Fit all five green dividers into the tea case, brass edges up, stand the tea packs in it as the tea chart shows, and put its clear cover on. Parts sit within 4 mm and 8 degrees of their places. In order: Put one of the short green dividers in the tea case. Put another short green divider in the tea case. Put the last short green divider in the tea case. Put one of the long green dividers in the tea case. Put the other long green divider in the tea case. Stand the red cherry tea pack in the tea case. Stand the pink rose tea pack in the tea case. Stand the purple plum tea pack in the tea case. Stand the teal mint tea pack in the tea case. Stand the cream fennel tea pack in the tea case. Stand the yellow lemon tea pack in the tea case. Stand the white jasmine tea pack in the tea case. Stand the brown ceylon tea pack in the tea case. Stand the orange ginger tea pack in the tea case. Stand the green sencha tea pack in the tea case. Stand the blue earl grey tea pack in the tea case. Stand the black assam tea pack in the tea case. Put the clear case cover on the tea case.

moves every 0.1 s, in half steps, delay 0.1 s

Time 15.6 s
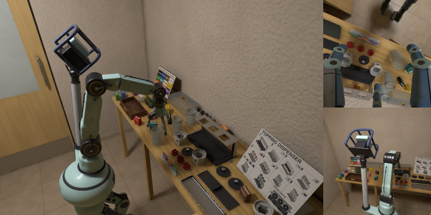C532 R490713539500600500466500594142t500418647i571541647m429541647e410624514

hold
R500494500
R502478499e500480500
R502460501e500460500
R505450503e500448500
R504450501500500500500e500450500
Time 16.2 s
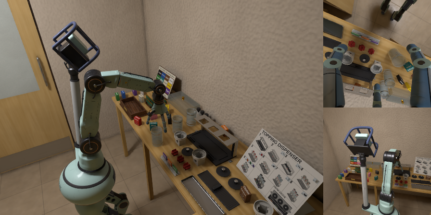C532 R490706539501600500466500594142t500418647i571541647m429541647e410620514

R500454500e500450500
R498460501e502450499
R500470500e504452501
R498488499e507464502
R498502499
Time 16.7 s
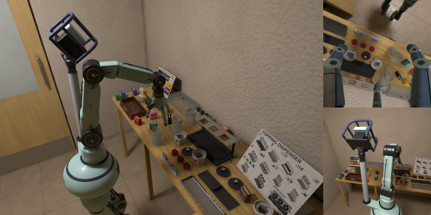C532 R490695539501600500466500594142t500418647i571541647m429541647e410604514

hold
hold
R496494499500500500500
Rt500501500i499500500m501500500
R513500515500516500500t500512500i490494500m510494500
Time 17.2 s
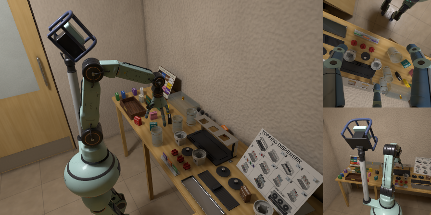C532 R489696539500600500466500594142t500418647i571541647m429541647e411604514

R521500538500542500500
R529500560500566500500t500510499i491495499m509495499
R537498573500580500500t500507499i491495499m509495499
R538500570500578500500t500506500i490495500m510495500
R531500558500566500500t500505500i490494500m510494500
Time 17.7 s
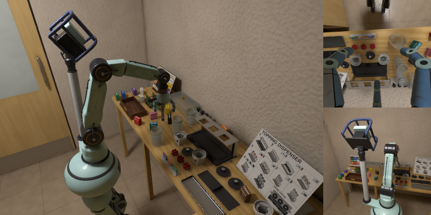C532 R498696554500600499524501597112t500435646i554532646m446532646e421608521

R518500536502542499500t500506500i489494500m511494500
R506498515502518499500t500507500i490494500m510494500
Rt500508500i490494500m510494500
Rt500509500i490494500m510494500
Rt500509500i490494500m510494500
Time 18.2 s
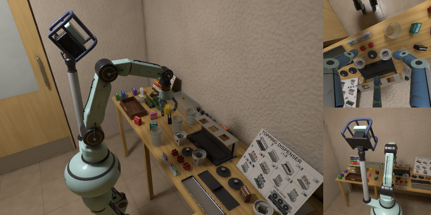C532 R500696559500600500542500591081t500446646i539523647m461523647e424609523

Rt500509500i490494500m510494500
Rt500511500i490494500m510494500 B500501501
Rt500512500i490494500m510494500 B501506504
R500500500t500512500i490494500m510494500 B501514508
Rt500512500i491495500m509495500 B502522513
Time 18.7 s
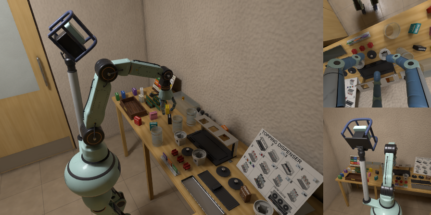C532 R499696560500600500541500591050t500461647i526515647m474515647e424609524

Rt500512500i495497500m505497500 B502527517
Rt500512500i496498500m504498500 B503531519
Rt500502499i495497498m505497498 B503532520
Rt500509496i485491493m515491493 B503532520
Rt500502499i498498499m503498499 B502530519
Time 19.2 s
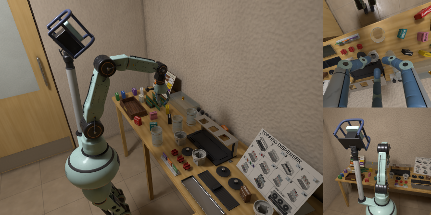C532 R491696583500600500535500594027t500475646i517510646m483510646e419609540

Rt500509498i493496497m508496497 B502526516
Rt500498503i508505504m492505504 B502520513
Rt500500501i501501501m499501501 B501513508
Rt500497502i507504503m492504503 B500506504
B500502501
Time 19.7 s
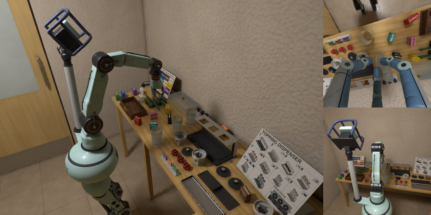C532 R484696599500600500530500595020t500479646i515508645m486508645e413609554

Rm496502501 B501503500
B502507499
B502511500
B502515500
B503517500
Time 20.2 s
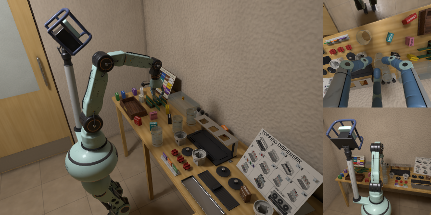C532 R483696603500600500530500595026t500478647i518510647m482510646e412609558

B504520500
B504523500
B505525500
B505527500
B505529500
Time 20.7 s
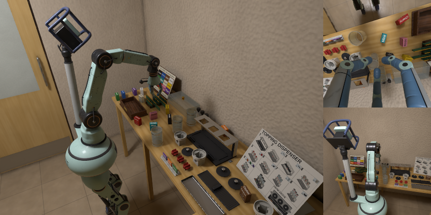C532 R479696615500600500530500595026t500478647i518510647m482510646e408609570

B506532500
B506534500
B506535500
B507536500
B507538500
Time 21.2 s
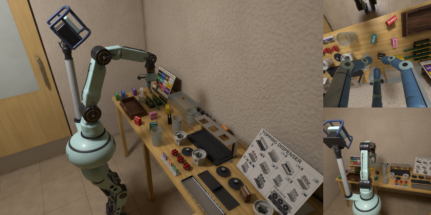C532 R474696633500600500530500595026t500478647i518510647m482510646e403609588

B507539501
B507539501
B507539500
B507539500
B507539500
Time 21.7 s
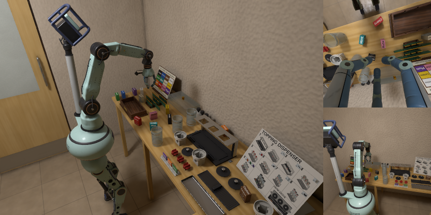C532 R467696653500600500530500595026t500478647i518510647m482510646e396609609

B507539500
B507538500
B507537500
B507536500
B506535500
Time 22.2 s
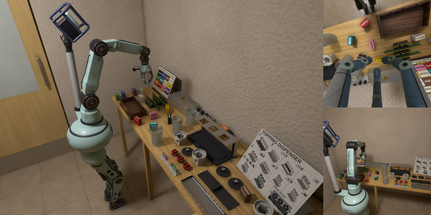C532 R461696673500600500530500595026t500478647i518510647m482510646e390609629

B506533500
B506531500
B505528500
B505526500
B504524500
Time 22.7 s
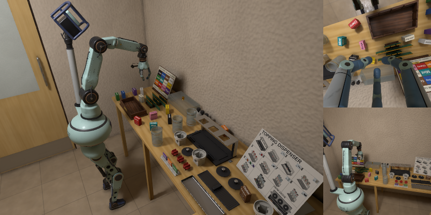C532 R456696689500600500530500595026t500478647i518510647m482510646e385609644

B504522500
B503519500
B503515500
B502512500
B502509500
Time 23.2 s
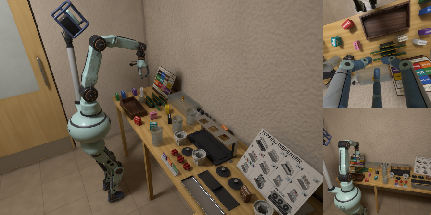C532 R453696698500600500530500595026t500478647i518510647m482510646e383609652

B501506500
B501503500
hold
hold
hold
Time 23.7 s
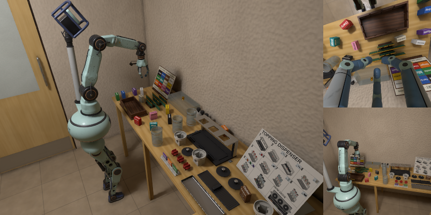C532 R453696700500600500530500595026t500478647i518510647m482510646e382609655

hold
R503534512500512500500
R510570522500524500500
R514596529500532500500
R515608533500538500500
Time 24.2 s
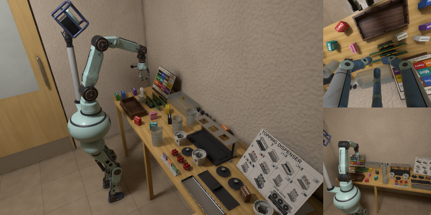C532 R454706703500600500541500591026t500478647i518510647m482510646e385611658

R514616536499540498500
R514618536501538498500
R517616537501538498500
R517614539502538499500
R517614539502538499500
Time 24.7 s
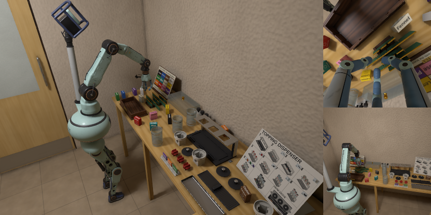C532 R459741714499600499573501568026t500478647i518510647m482510646e403626673

R517610537501536498500
R512596528501532498500
R507574517501528498500
R502540508
R501512504502506499500
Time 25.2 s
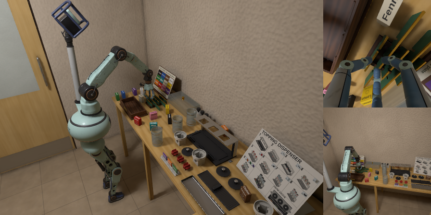C532 R461763720500600500589500547026t500478647i518510647m482510646e411640682

hold
R502500499500500500500
hold
R500500500
hold
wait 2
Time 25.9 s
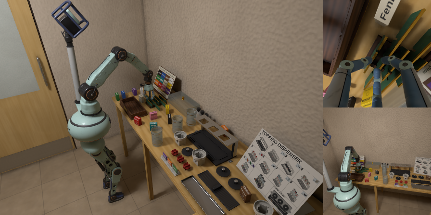C532 R462763720500600500589500546026t500478647i518510647m482510646e412640682

R496520495
R493538491
R496544495
R499538498
R500522500
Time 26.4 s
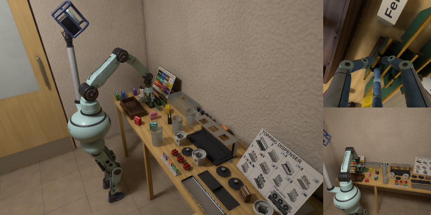C532 R461771719500600500589500546026t500478647i518510647m482510646e414644683

hold
hold
R500500500t500505500i496498500m504498500
R500502500
R500504500t500505500i495497500m504498500
Rt500505500i495497500m504498500
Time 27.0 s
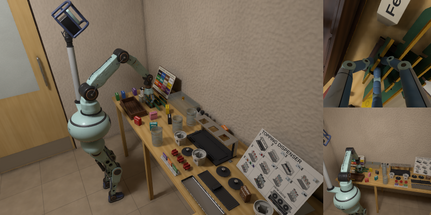C532 R461772719500600500589500546018t500483647i515508647m485509647e415645684

R500502500t500505500i495497500m504498500
R500502500t500505500i495497500m504497500
Rt500501500i495497500m504497500
R500502500i500500499m505497500
Rt500500499m505497499
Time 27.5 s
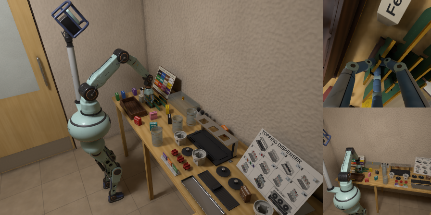C532 R461773719500600500589500546009t500486647i509506648m490506647e415645684

Rm505497499
Rt500504499i497497499m504497498
R500494500t500510496i489493495m510493494
R500472500t500515492i483490489m516490488
R499450498500498500500t500517491i483490488m517488487
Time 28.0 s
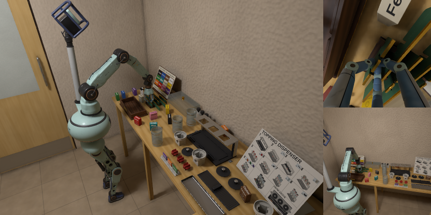C532 R461772719500600500589500546003t500487647i507505646m494505646e415645684

R494434493498478501500i484490489
R486428485499456502500i484490489
R469430479499442502500
R452436476497436503500
R434450487497434505500
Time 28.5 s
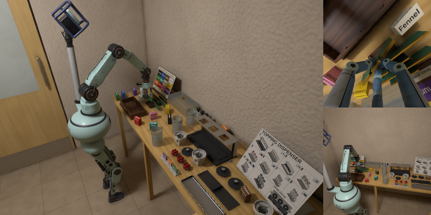C532 R454752715499600499563502577002t500488647i506505645m495504646e405630677

R419464502497434505500
R410478513497436505500
R407488518498438507500
R406498520498438507500
R406506520500436506500
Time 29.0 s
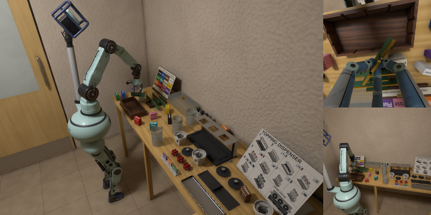C532 R433747718497600496514504599002t500488647i506505645m495504646e394622676

R414520518500436506500
R426532517500438508500
R451544510500448508500
R472544506500462506500
R490528503501480502500
